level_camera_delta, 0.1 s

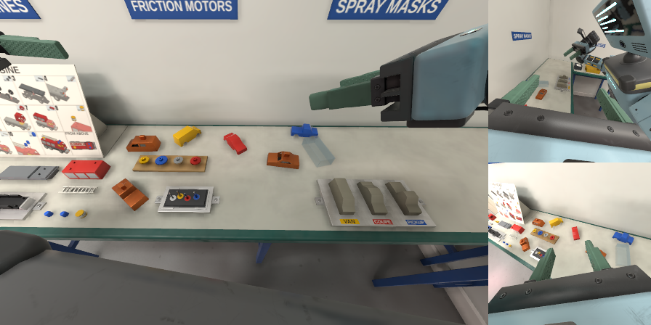R 125 111 213, -48 55 68, 81 0 58, 58. L -269 80 208, 100 7 0, -1 6 -100, 110. Base. Head 8 51. Camera 458, 0 77 63, 100 0 0

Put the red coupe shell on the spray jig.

R478540525496500497500 L500500500
